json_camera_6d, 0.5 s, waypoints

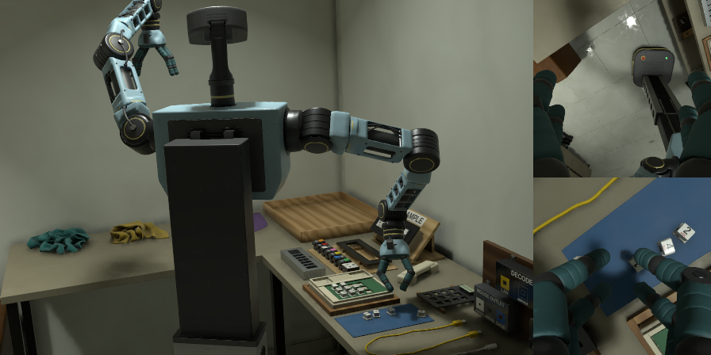R 374 313 1897, 2 97 -23, -95 9 31, 20, tips 19 -18 131, 19 18 131, -19 19 131, -19 -18 131. L -362 -341 2132, 6 97 22, 97 -1 -22, 112, tips 19 66 131, 19 -66 131, -19 -66 131, -19 66 131. Base. Camera 836, -6 -97 -22
{"right": {"position": [0.374, 0.313, 1.897], "rotation": [-0.320, -0.213, -0.923, -0.947, 0.089, 0.308], "gripper": 0.020, "thumb": [0.019, -0.018, 0.131], "index": [0.019, 0.018, 0.131], "middle": [-0.019, 0.019, 0.131], "ring": [-0.019, -0.018, 0.131]}, "left": {"position": [-0.362, -0.341, 2.132], "rotation": [0.216, -0.229, 0.949, 0.975, -0.005, -0.223], "gripper": 0.112, "thumb": [0.019, 0.066, 0.131], "index": [0.019, -0.066, 0.131], "middle": [-0.019, -0.066, 0.131], "ring": [-0.019, 0.066, 0.131]}, "base": [0.000, 0.000, 0.000]}

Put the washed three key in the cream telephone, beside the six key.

{"right": {"position": [0.429, 0.322, 1.868], "rotation": [0.598, -0.272, -0.754, -0.721, 0.228, -0.654], "gripper": 0.021, "thumb": [0.019, -0.018, 0.131], "index": [0.019, 0.019, 0.131], "middle": [-0.019, 0.020, 0.131], "ring": [-0.019, -0.019, 0.131]}, "left": {"position": [-0.362, -0.341, 2.132], "rotation": [0.216, -0.230, 0.949, 0.975, -0.006, -0.224], "gripper": 0.112, "thumb": [0.019, 0.066, 0.131], "index": [0.019, -0.066, 0.131], "middle": [-0.019, -0.066, 0.131], "ring": [-0.019, 0.066, 0.131]}, "base": [0.000, 0.000, 0.000]}
